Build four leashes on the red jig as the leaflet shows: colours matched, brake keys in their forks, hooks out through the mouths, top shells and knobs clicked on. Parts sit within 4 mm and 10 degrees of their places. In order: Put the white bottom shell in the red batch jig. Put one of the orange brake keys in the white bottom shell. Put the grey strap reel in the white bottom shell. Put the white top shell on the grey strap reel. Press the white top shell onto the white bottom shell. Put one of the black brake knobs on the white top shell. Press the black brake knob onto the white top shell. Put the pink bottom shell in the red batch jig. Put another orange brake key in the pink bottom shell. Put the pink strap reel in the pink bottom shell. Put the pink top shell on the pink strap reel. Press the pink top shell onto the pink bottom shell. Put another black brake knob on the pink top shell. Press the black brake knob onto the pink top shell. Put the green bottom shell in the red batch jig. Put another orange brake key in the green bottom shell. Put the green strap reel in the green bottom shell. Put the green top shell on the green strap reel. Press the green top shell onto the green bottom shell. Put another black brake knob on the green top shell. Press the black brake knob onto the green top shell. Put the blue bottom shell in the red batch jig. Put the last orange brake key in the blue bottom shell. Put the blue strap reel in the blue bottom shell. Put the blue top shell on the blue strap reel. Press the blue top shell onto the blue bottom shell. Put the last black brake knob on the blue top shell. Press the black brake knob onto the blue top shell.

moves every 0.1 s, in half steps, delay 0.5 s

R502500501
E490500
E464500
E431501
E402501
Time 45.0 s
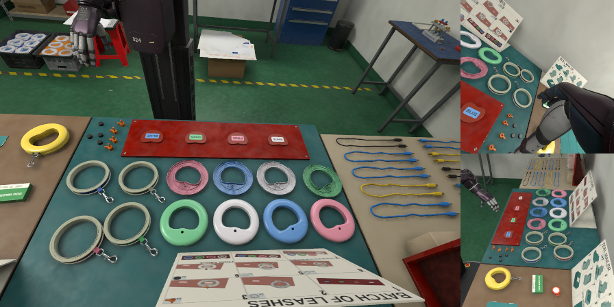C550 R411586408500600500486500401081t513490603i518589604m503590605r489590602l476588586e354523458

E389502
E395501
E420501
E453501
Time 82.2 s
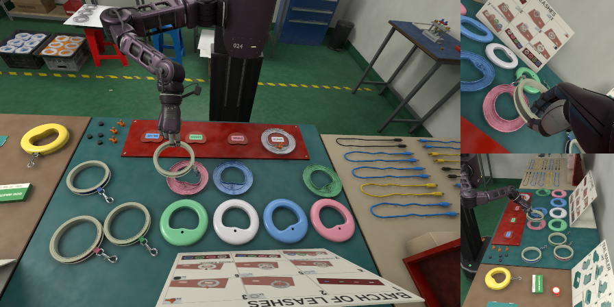C550 R473630370500600497511497401006t512531604i519550605m505549605r492534548l482534543e419578437

R590498536498464498500r500501500
R590498540498464498500
R588498542498464498500e537504467
R586500544498462496500e541498466
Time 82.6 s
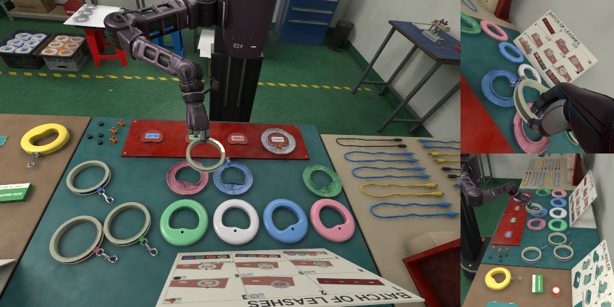C550 R491631375501600495534495406006t512531604i519550605m505549605r492535547l482535543e423579432

R587500546498462496500e545500466
R585498549498464498500
R585498551498464498500
R583498553498464496500
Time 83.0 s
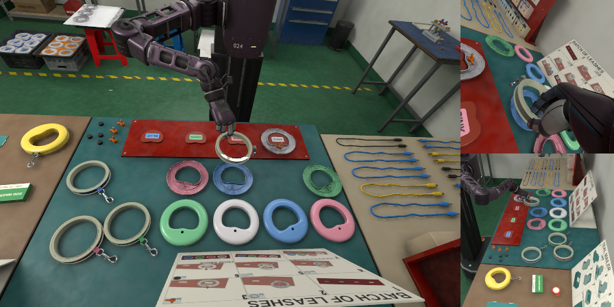C550 R510630382503600494558493419006t512531604i519550605m505549605r491535547l482535543e430581425

R583502557500464496500
R581510557500464496500
R569532550500468496500
R547560536500478498500t500509497
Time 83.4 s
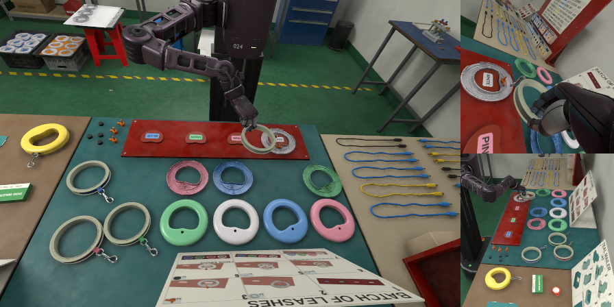C550 R530631393507600494580491440006t512531604i519550605m505549605r492536547l482535543e443581415

R519570514500488498500e518542502
R495560490
R484544481
R487532487
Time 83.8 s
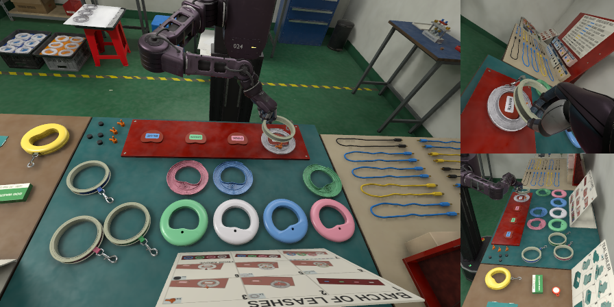C550 R547632405511599495592489464006t512531604i519550605m505549605r492536547l482535543e456585410

R493520495
R500510500
hold
hold
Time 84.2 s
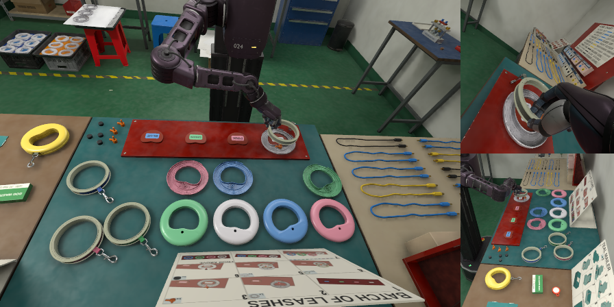C550 R551644407512599496595488471006t512530604i519549605m505549605r492536547l482535543e457591410

hold
hold
hold
R500504502500500498500
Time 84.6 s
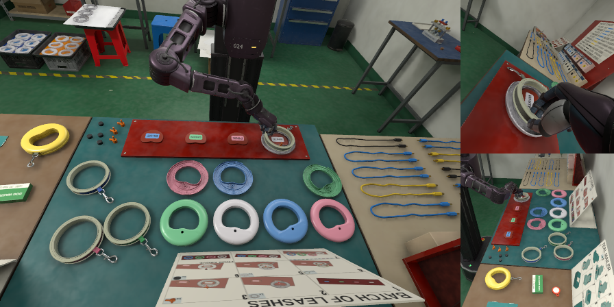C550 R549649405512599496595487471006t512530604i519549605m505549605r492536547l482535543e456594412

R500508502501500494500
R500510502
R502510502
R502508502
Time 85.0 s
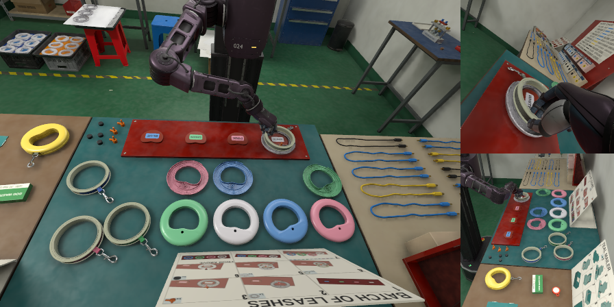C550 R549649405512599496595488471006t512530604i519549605m505549605r492536547l482535543e456594412

R502508502
R502506502
R502504502
hold
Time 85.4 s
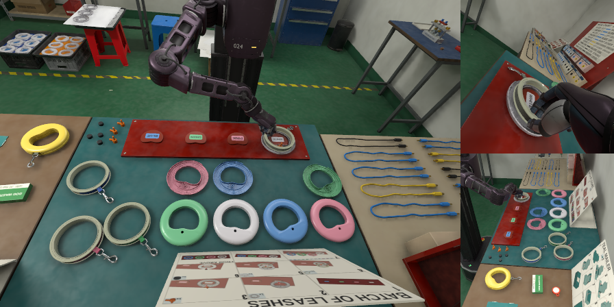C550 R549651405515599497595485471006t512530604i519549605m505549605r492536547l482535543e455595412

hold
hold
Rt500505499i500497499m500497499
Rt501500500i500499500m500499500
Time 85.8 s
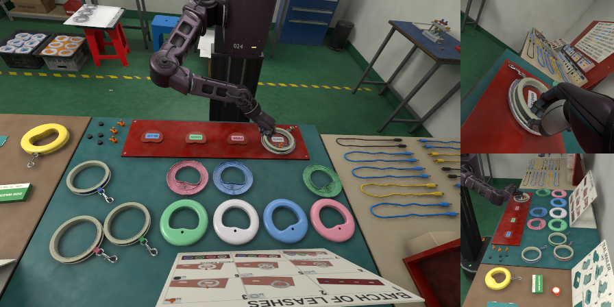C550 R549653405515599497595485471006t512530604i519549605m505549605r492536547l482535543e455596413

Rt500498500i500502500m500502500
Rt500496500i500504500m500504500
Rt500489500i500511500m500511500r500500501l500500501
Rt500480500i500516500m500516500r500497503l501497503
Rt501478499r500499505l500499504
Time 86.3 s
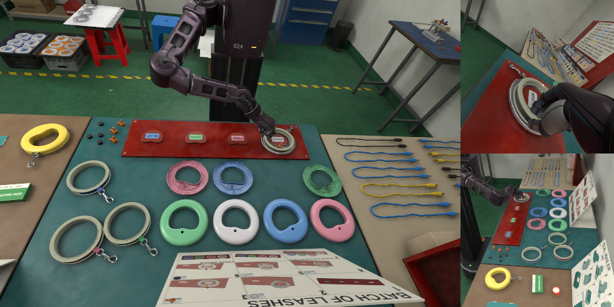C550 R549653405515599497595485471007t512530604i519549605m505549605r492536547l482535543e455597413

Rr500499503l500499505
Rt500497500r500500502l500500504
Rt500503501r500500503l501499503
Rt500505501l501499502
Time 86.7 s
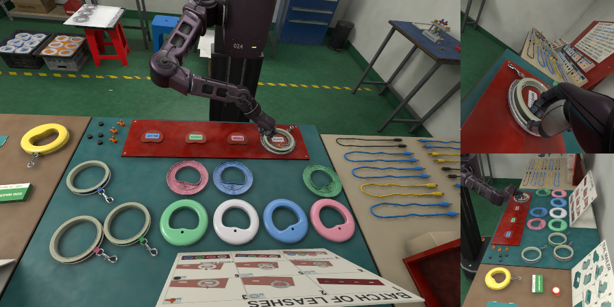C550 R549653405515599497595485471018t512526604i520556606m505556606r492536548l482535543e455597413

R502498502m500499500r500501503
R502490502r500500502
R502474502
R495462488500504500500
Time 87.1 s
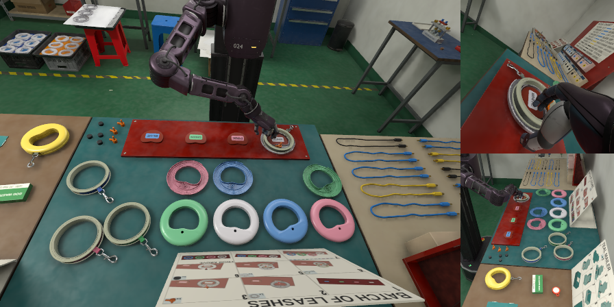C550 R549653405515599497595485471048t513507604i519567605m505567606r492534551l482534548e455597413

R483458463500512502500
R470466436500520504500
R460478415503526506500
R455490404503528506500e488468499
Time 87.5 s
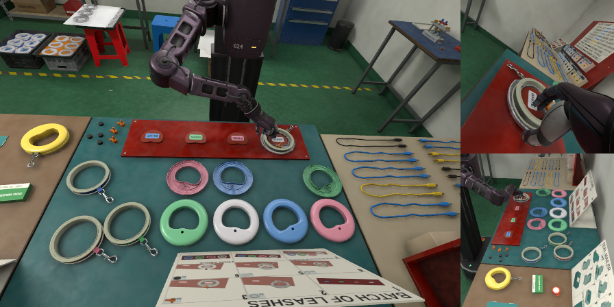C550 R549651405515599497595485471043t513512605i519567605m505566606r492534555l482532550e455595412

R453496400501530506500e492472499
R453498402501530506500
R453498402503532506500
R453498402503532506500
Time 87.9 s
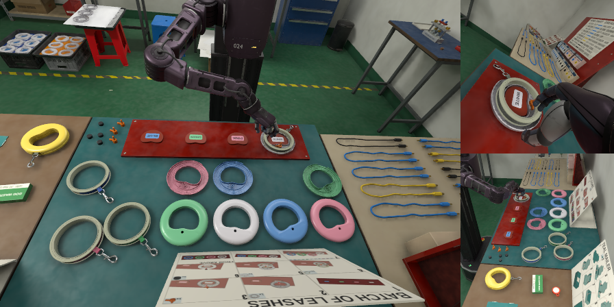C550 R544644395513599496591487461042t513512605i519567605m505566606r492534555l482532550e451588412

R453498402503530506500
R453500400503530506500
R453500402503532506500
R455504404502530504500e541500484
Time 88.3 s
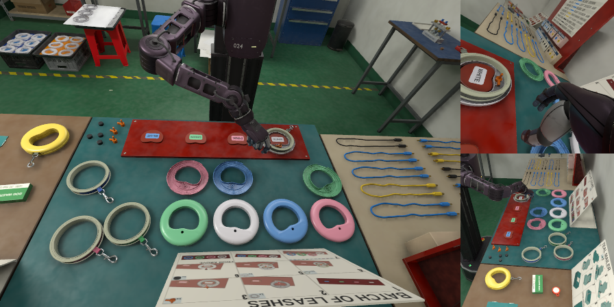C550 R535643376508600496582491444042t513512605i519567605m505566606r492534555l482532550e450584412

R456510408502528504500
R463520421500524504500
R473532440500520504500
R482534461500514504500
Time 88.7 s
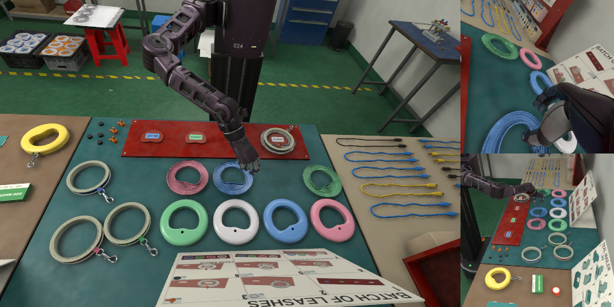C550 R524643354504600498568496427042t513512605i519567605m505566606r492534555l482532550e454583410

R492532483
R500524496
hold
hold
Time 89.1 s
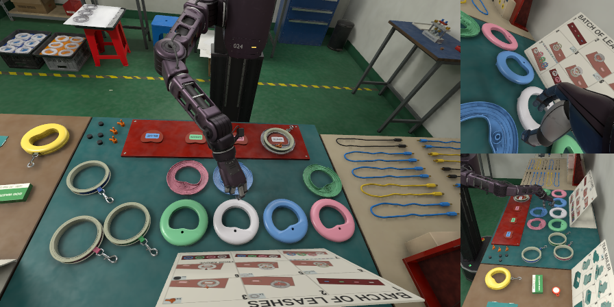C550 R514645335501600500552499414042t513512605i519567605m505566606r492534555l482532550e464585407

hold
R500504502
R498510504500502498500
R500520504
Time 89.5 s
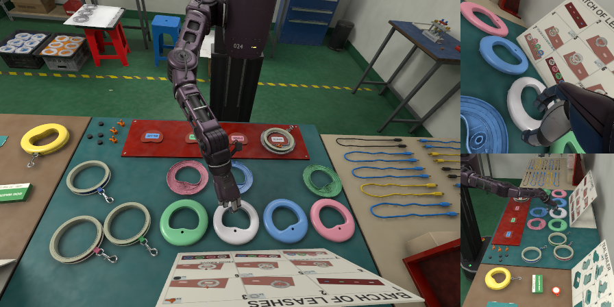C550 R512652329500600501546501411042t513512605i519567605m505566606r492534555l482532550e471590407

R500526502
R502522502
R502514502
hold
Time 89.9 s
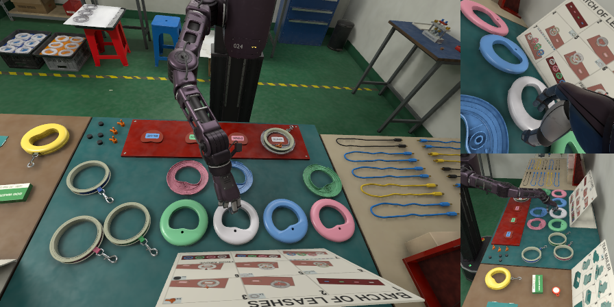C550 R511653329499600500546500411042t513512605i519567605m505566606r492534555l482532550e471590407

hold
hold
Rt500505500i500495500m500494500
hold
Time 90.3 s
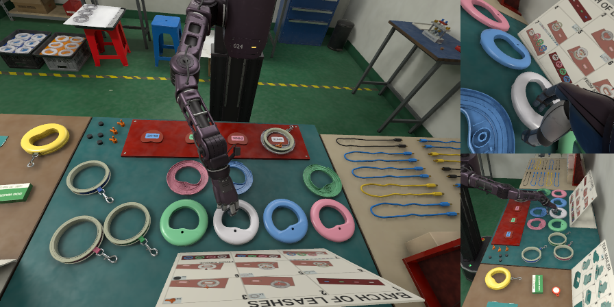C550 R511658330501600501545500411042t513512605i519567605m505566606r492534555l482532550e473594407

Rm500494500
Rt500504500i500495500m500494500
Rt500504500i500495500m500494500
Rt500504500i500495500m500494500
Rt500505500i500495500m500494500
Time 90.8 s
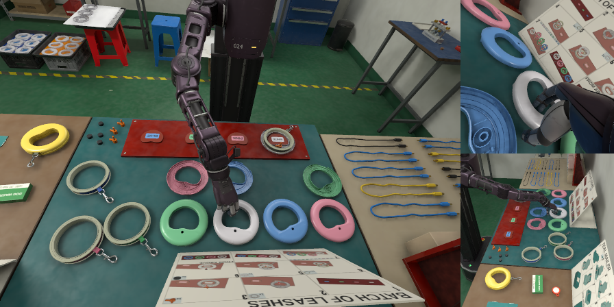C550 R511658330501600500545500411038t513514605i519565605m505564606r492534555l482532550e473594407

Rt500500499i500495500m500499499
Ri500495500
R502500502
Rt500508499i500499499m500495499
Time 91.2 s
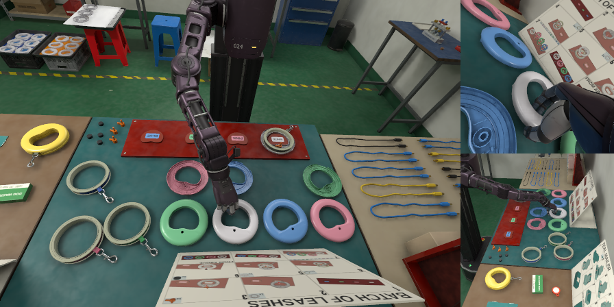C550 R511658330500600500545500411026t513518605i519558605m505556606r492534555l482532550e473594407

Rt501514498i500497498m500493498r500500498l500500498
R502490504t500510499i500499499m500495499
R502472504i500497500r500500497
R503450508t500509498i500496499m499494498l501500498
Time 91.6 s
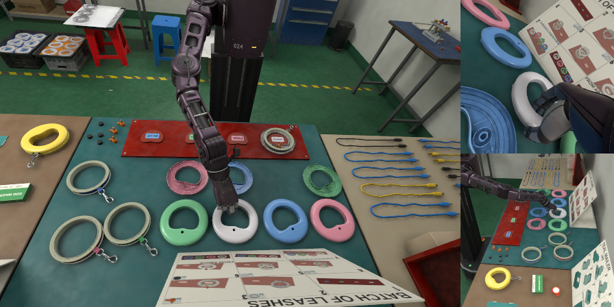C550 R511658329500600500545500411025t513517604i520554606m505556605r492534555l482532550e473594407

R510430517498498500500r500500498e461448493
R522428538498496500500r500500498l501501498
R536438567500496500500t501511498i499496499m500493497r500500498l500500498
R546458590500494500500t501512498i499495499r500500498
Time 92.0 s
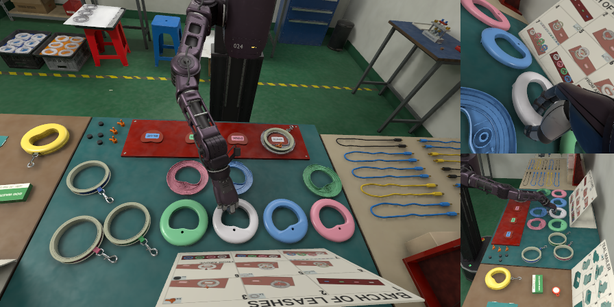C550 R511656330500600500545500411023t513519604i520555605m506555606r492534553l482533548e472593407

R551476600500492502500r500500498l500500498
R555490603500492502500r500500498
R557498603500494500500r500501498
R555500603500494500500
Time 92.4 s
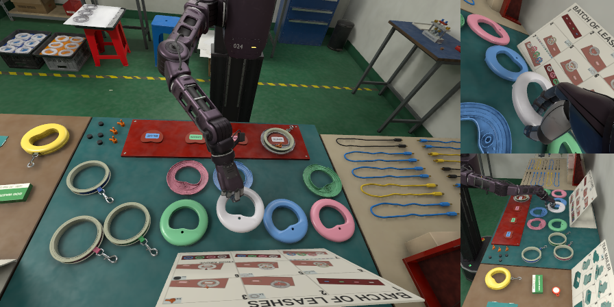C550 R515643337500600499547499412023t513519604i520554605m505555606r492534551l483533546e462581407

R555500603500492500500e508500497
R555500603500492500500
R555500603500492500500
R556500605500492502500
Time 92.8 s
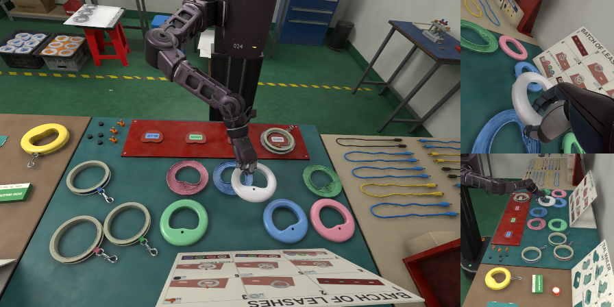C550 R526639358499600498551499414023t513519605i520554605m506554605r492534549l482533544e456578409

R555500601500492502500
R553502600500492500500e553512489
R553506598500494500500e565488484
R546514584500494500500e573474485
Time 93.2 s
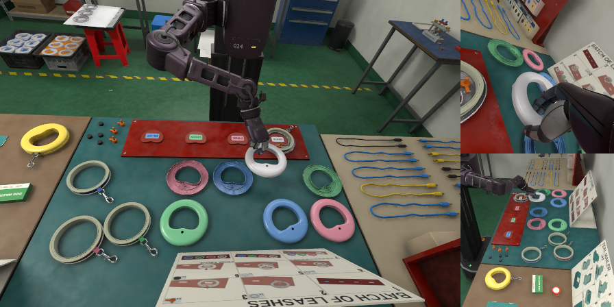C550 R536640377499600497555498417023t513519605i520554605m506554605r492534548l482533544e457579408

R536524567500494502500e564492492
R524530546e544514498
R510530523
R503522506
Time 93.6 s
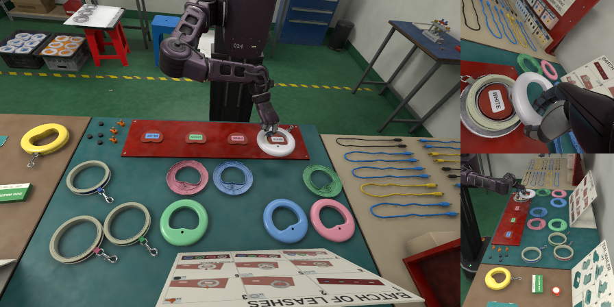C550 R547640399499600497560498420023t513519605i520554605m506554605r492534548l482533544e466583406

R500510500
hold
hold
R500504500500498500500
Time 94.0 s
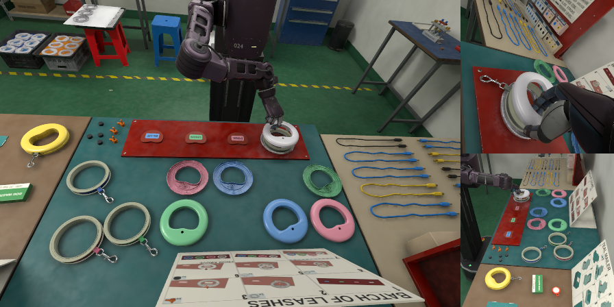C550 R554646412499600497562498422023t513519605i520554605m506554605r492534548l482533544e480583405

R500510500500496500500
R500512500m499492497r499501499l500501499
R502510502
R502512502
R500514502
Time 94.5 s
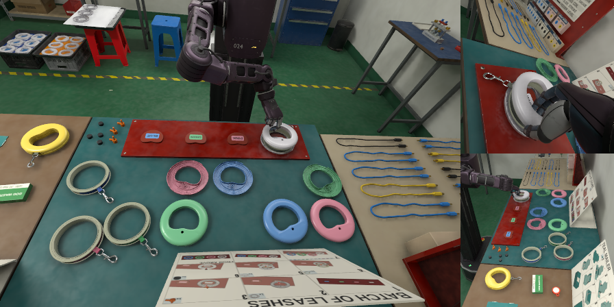C550 R554647412499600497562498422023t513519605i520554605m506554605r492534548l482533544e480584405

R500512502
R500510502
R502508502
hold
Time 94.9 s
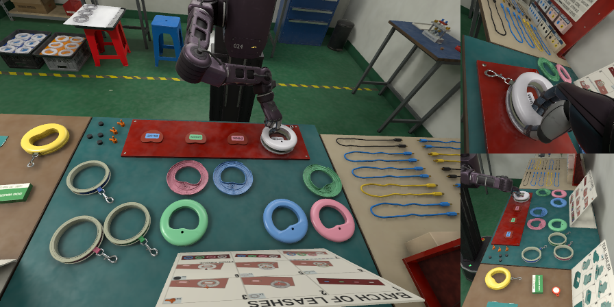C550 R554650411499600497564498423023t513519605i520554605m505554605r491535547l482534543e479585405

R502502502
hold
hold
hold
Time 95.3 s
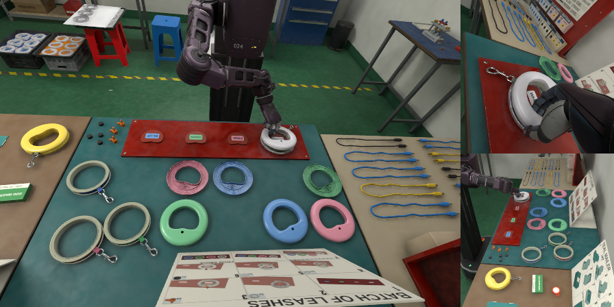C550 R554652411499600497564498423023t513518605i520554605m505554605r491535547l482534543e479587405

Rt500506499i500498500m500497499
Rt499500500i500499500m500499500
Rt500498500i500502500m500502500
Rt500496500i500504500m500504500
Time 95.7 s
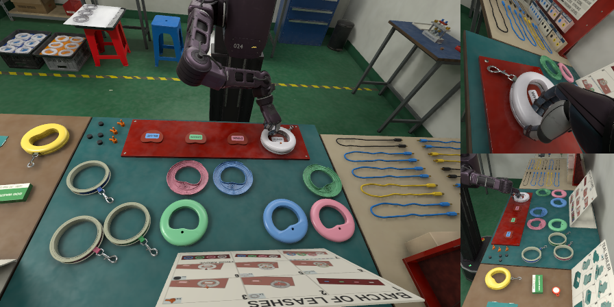C550 R554653411499600497564498423023t513518605i520554605m505554605r491535547l482534543e479588405

Rt500491499i500513499m500513499r500500501l500500501
Rt500480499i500523500m500523500r500498503l500500503
Rt500474498i500528500m500531500r500499505l500499503
Rt500480499r500499503
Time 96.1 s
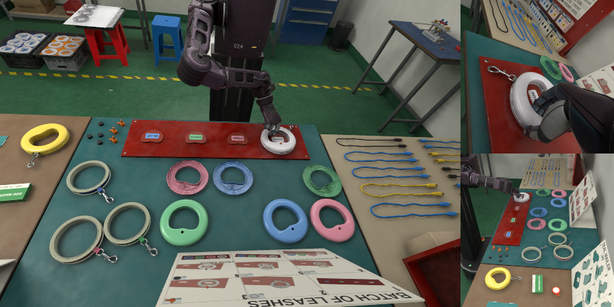C550 R554653411499600497564498423024t513518605i520554606m505554606r491535547l482534543e479588405

Rr500500502l501498503
Ri500504498r500500502
hold
Rr500500502l500500501
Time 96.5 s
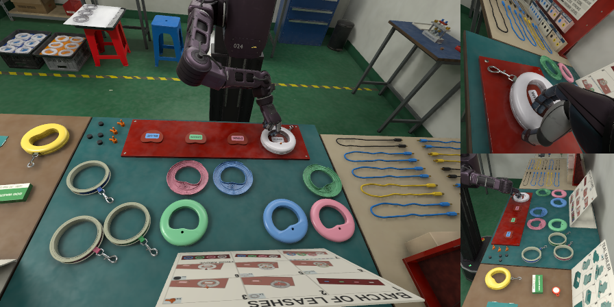C550 R554653411499600497564498423054t513504605i520571606m505571606r491534549l482534545e479588405

Rr500500502
Rl500501501
Rr500500502
hold
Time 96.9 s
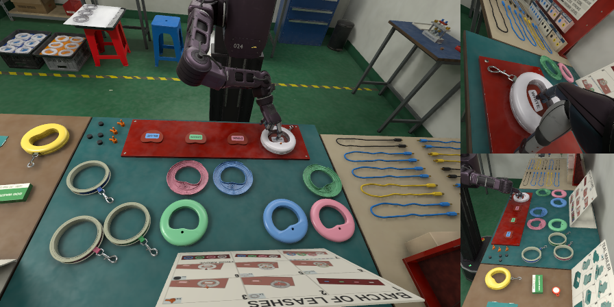C550 R554653411499600497564498423081t513489603i520586605m505589606r491534553l482532548e479588405

Rl500500501
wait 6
R500498500
R500492500
R502480502
R506476497
R511480489498500498500e506482497
R516488480e508484497
R522496476500500496500e510492499
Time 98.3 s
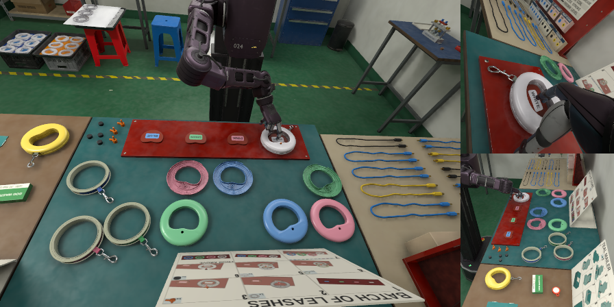C550 R554653411499600497564498423081t513489603i520586605m505590605r491534556l482532550e479588405

R524498474e508498499
R522498474500500496500e506498499
R522500476e506502499
R520500478498500496500e506500499
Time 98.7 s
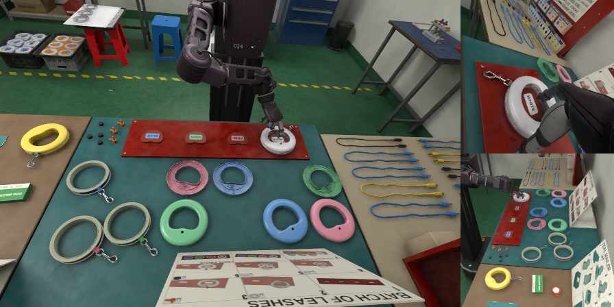C550 R555649410499600496564497423081t513489603i520586605m505590605r491534556l482532550e480585405

R515506485e508508501
R507514493e504510502
R502520500
R500520502t500501500
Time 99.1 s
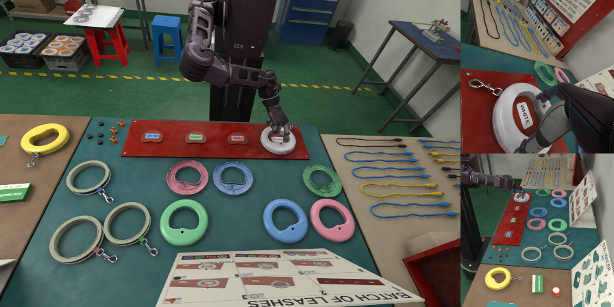C550 R560648404502600496563496423081t513489603i520586605m505590605r491534556l482532550e482584405

R498524502t500502501
R498528502
R498530502t500503501
Rt501504501m501501500
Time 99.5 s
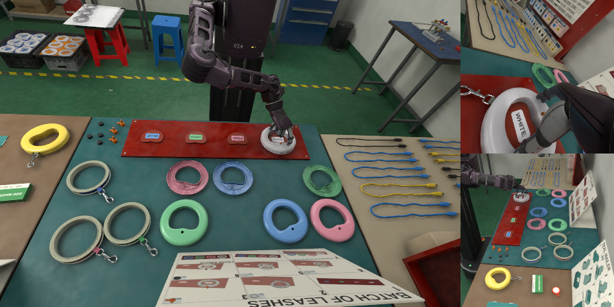C550 R562650401504600496563494423081t513488603i520586605m505590605r491534556l482532550e483585405

R496526504t501505502
R496520504
R496508502t502505502
R498494502t502505501
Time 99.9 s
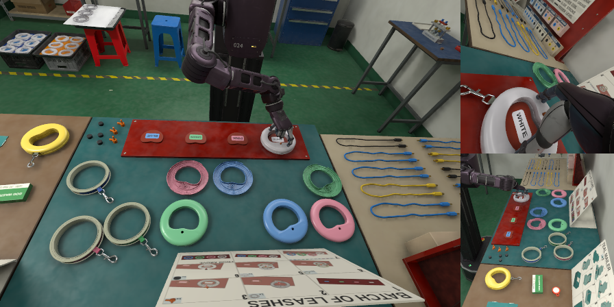C550 R563650401503600496563495423081t512487602i520586605m505589605r491534556l482532550e484585405

R498480502t501504501
R500472502
R500474502t499498500
R502482502t499497499
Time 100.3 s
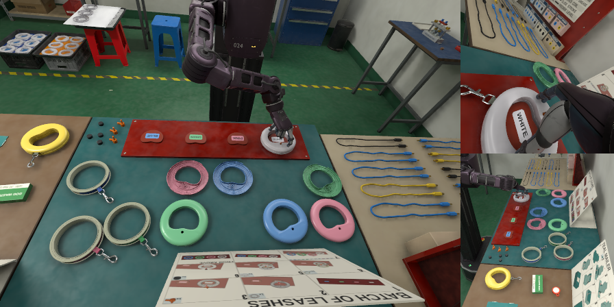C550 R562650401503600497563496423081t512488603i520587605m505590605r491534556l482532550e483585405

R502490502
hold
R500498500
hold
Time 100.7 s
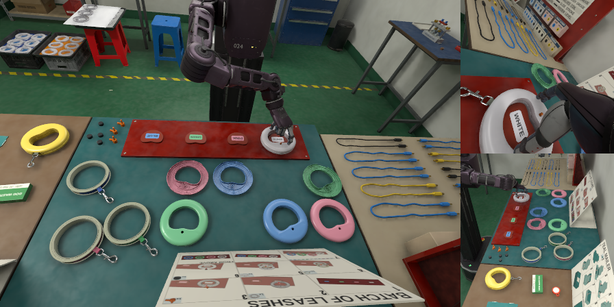C550 R562646401503600496563495423081t514493604i520587605m506590605r491534556l482532550e482583405

hold
R502500502
hold
hold
